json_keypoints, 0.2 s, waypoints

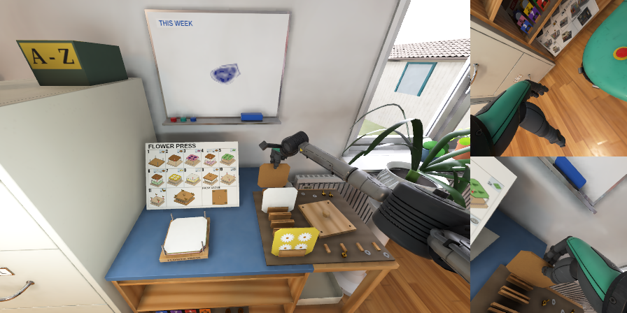R 746 -224 983, 15 -1 -99, 99 -2 15, 0, tips 15 40 124, 24 54 125, 7 54 125, -10 40 58, -21 40 52. L 50 374 457, -34 19 -92, -94 -2 34, 96, tips 15 12 123, 21 -106 124, 4 -106 125, -13 -107 122, -28 -104 102. Base. Head -3 26. Camera 119 -5 1392, 87 -5 -50, -6 -100 0
{"right": {"points": [727.2, -222.8, 1101.4, 735.8, -223.3, 981.3, 755.5, -223.8, 984.4], "thumb": [15.2, 39.6, 124.1], "index": [24.0, 54.0, 124.8], "middle": [6.7, 53.9, 125.2], "ring": [-10.0, 39.8, 57.7], "little": [-21.3, 39.9, 52.2]}, "left": {"points": [90.9, 351.6, 567.2, -4.4, 373.5, 476.7, 104.5, 375.4, 436.8], "thumb": [15.0, 12.0, 123.1], "index": [21.1, -105.7, 124.2], "middle": [4.0, -106.2, 125.3], "ring": [-12.6, -106.9, 121.5], "little": [-28.2, -104.4, 102.2]}, "base": [0.0, 0.0, 0.000], "head": [-0.059, 0.458]}

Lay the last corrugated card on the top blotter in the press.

{"right": {"points": [727.5, -222.8, 1153.7, 735.7, -223.4, 1033.6, 755.9, -223.9, 1036.7], "thumb": [16.2, 53.4, 118.9], "index": [22.3, 48.7, 122.7], "middle": [5.9, 47.6, 121.8], "ring": [-10.1, 40.4, 57.1], "little": [-21.2, 40.9, 51.4]}, "left": {"points": [90.9, 351.6, 567.1, -4.5, 373.5, 476.6, 104.4, 375.4, 436.7]}, "base": [0.1, 0.2, 0.000]}
